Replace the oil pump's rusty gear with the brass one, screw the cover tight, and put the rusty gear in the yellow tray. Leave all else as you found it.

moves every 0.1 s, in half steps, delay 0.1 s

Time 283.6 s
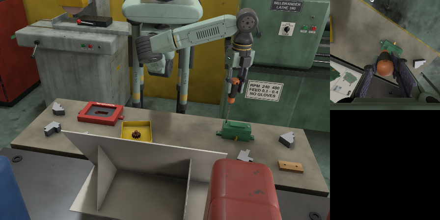C532 R569615476500600500597500524031e488589497

R497508495500620500500e496502499
R497508497500622500500e494504498
R497508497500620500500e494500500
R496508499500620500500e492504498
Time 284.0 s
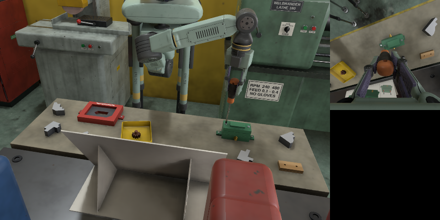C532 R568615475500600500581500442031e488588497

R496508499500618500500e491500502
R498508501500620500500e494502500
R498508501500622500500e497508495
R498508501500622500500e494502498
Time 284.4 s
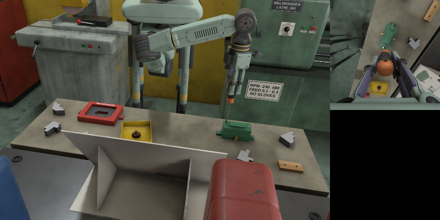C532 R567615476500600500511500401031e487588498

R499508502500620500500e496504499
R499508502500620500500e496500501
R501508502499620502500e498500499
R501508502500620500500e499506496
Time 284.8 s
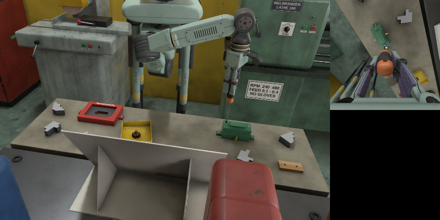C532 R567615476500600500432500426031e486588498

R501508502500622500500e498502499
R502508501500622500500e498502499
R504508501500622500500e501502498
R504508501500618500500e500500500
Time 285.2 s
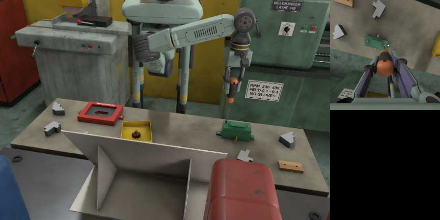C532 R567615477500600500400500501031e486588498

R502508499500592500500e499496504
R502508499502562501500e501502498
R501508498502532501500e501506496
R501508498500516500500
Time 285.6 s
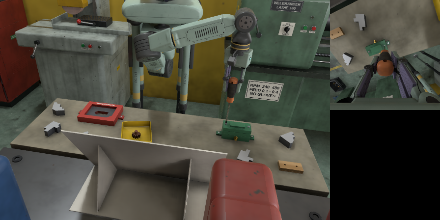C532 R568615477500600500415500553031e487588498

hold
hold
R501492498
R497478495502504501507
